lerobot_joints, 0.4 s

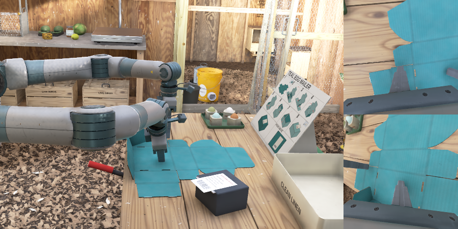R joints 99 33 -105 95 -78 50 -117, 684 -52 867, 18 47 -86, -4 -88 -48, 0. L joints 91 20 -84 68 -90 95 -135, 735 126 882, 0 -2 -100, -6 -100 2, 0. Torso joints 580. Base. Camera 443 -1368 1510, 19 92 -33, 98 -19 5
{"right_j1.pos": 99.4, "right_j2.pos": 33.0, "right_j3.pos": -104.8, "right_j4.pos": 95.4, "right_j5.pos": -78.1, "right_j6.pos": 49.9, "right_j7.pos": -116.7, "right_grip.pos": 0, "left_j1.pos": 91.1, "left_j2.pos": 20.3, "left_j3.pos": -84.0, "left_j4.pos": 68.0, "left_j5.pos": -90.5, "left_j6.pos": 95.4, "left_j7.pos": -135.4, "left_grip.pos": 0, "t1.pos": 579.8, "forward.pos": 0.0, "left.pos": 0.0, "turn_left.pos": 0.0}

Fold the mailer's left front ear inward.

{"right_j1.pos": 98.8, "right_j2.pos": 32.6, "right_j3.pos": -105.4, "right_j4.pos": 95.2, "right_j5.pos": -78.6, "right_j6.pos": 49.7, "right_j7.pos": -116.5, "right_grip.pos": 0, "left_j1.pos": 91.0, "left_j2.pos": 18.5, "left_j3.pos": -86.1, "left_j4.pos": 58.3, "left_j5.pos": -93.1, "left_j6.pos": 95.0, "left_j7.pos": -143.5, "left_grip.pos": 0, "t1.pos": 579.0, "forward.pos": 0.0, "left.pos": -0.1, "turn_left.pos": 0.0}
